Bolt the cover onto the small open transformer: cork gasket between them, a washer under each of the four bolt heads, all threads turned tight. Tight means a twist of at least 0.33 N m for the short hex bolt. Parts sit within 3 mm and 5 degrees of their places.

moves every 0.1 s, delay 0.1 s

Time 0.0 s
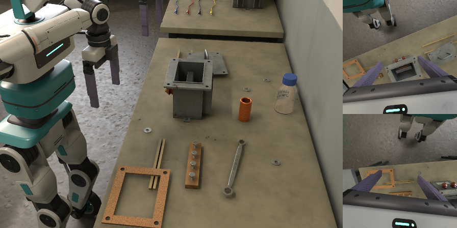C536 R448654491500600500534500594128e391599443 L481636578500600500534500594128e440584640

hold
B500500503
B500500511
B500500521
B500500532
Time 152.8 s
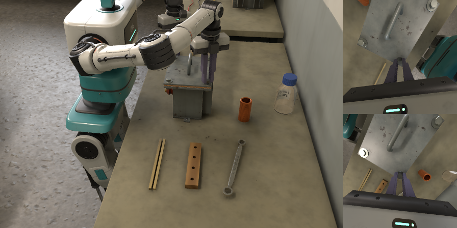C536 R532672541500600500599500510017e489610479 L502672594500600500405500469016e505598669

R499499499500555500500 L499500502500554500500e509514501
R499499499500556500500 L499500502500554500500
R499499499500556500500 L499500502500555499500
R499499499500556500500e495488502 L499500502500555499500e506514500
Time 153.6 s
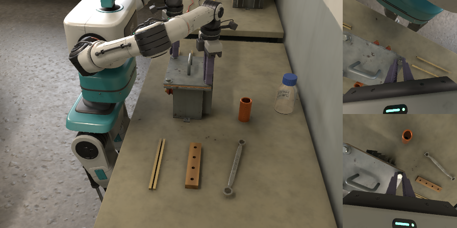C536 R532673541500600500499500400017e486602482 L501673594500600500474500597016e512611668

R498499500500555500500e494486505 L500500502500555500500
R498499500500555500500 L500500502500554500500
R498499501500555500500 L500500502500554500500e505514499
R499499501500556500500 L500500502500555500500
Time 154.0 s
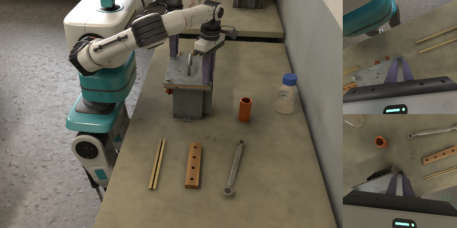C536 R532673541500600500419500441017e484596484 L501673594500600500561500579016e515617667

R499499501500556500500 L501500502500555500500e504512499
R499499501500555500500 L501500501500554500500
R499499501500555500500e492483511 L501500501500554500500
R499499501500554500500 L501500501500550500500
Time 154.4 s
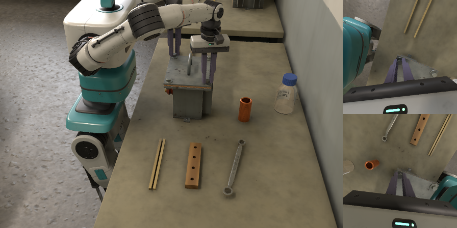C536 R532673541500600500401500511017e481590488 L502673595500600500598500520016e517622666

R499499501500547500500 L500500501499531500500
R498500502500539500500e490479519 L500500501500511500500
R498500502500534500500e480463542 L500500501500502500500
R499499501500523500500e481469541
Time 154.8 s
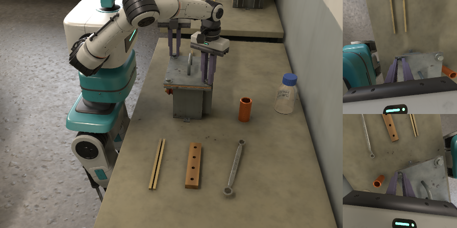C536 R532673541500600500426500567017e476580498 L502673595500600500600500492016e517625666

hold
hold
hold
R499499501500500500512 L500500501500500500512
hold
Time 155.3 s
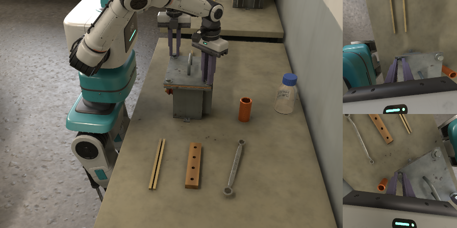C536 R532673541500600500432500573017e474577503 L502673595500600500600500492016e517625666

hold
hold
hold
R500500500
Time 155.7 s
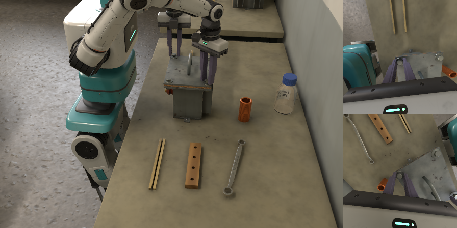C536 R532672541500600500432500573029e473577503 L502673595500600500600500492028e517625666

R501500499500490500500 L500500500500491500500
R500500499500469500500 L500500500500470500500e497490503
R500500500500452500500 L500500499500452500500
R500501500500446500500e511519476 L500499499500445500500
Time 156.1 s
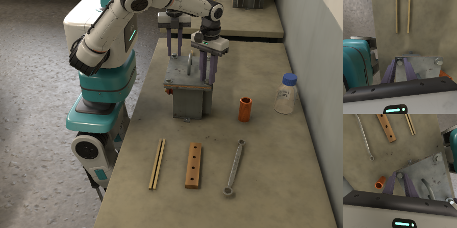C536 R532672541500600500413500549029e475579498 L502673595500600500598500521028e516622667

R500501500500445500500 L500500500500444500500
R500500500500445500500 L500500500500444500500e495487505
R500499500500445500500 L499500500499445500500
R500500500500445500500 L499500500499445500500e493485504
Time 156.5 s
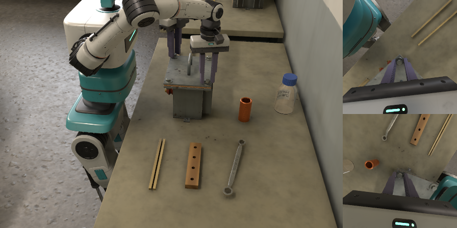C536 R532672541500600500405500469029e480587490 L502673595500600500549500587028e514616668

R500501500500444500500 L500500500500445500500
R500500500500444500500 L501499500500444500500
R500500500500445500500 L500500500500444500500e494486502
R501500500500445500500 L500500500500445500500
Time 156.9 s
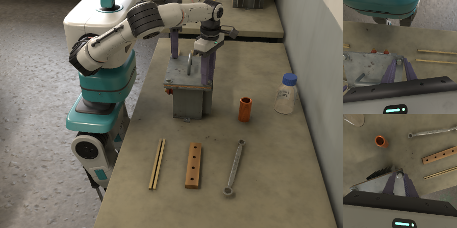C536 R532672541500600500460500408029e483594485 L502673595500600500468500595028e511610669

R500500500500445500500 L500500499499445500500e492485502
R500500500500445500500 L500500499499444500500
R500500500500444500500 L500499500500444500500
R500500500500444500500e504510495 L500499500500445500500e491485500
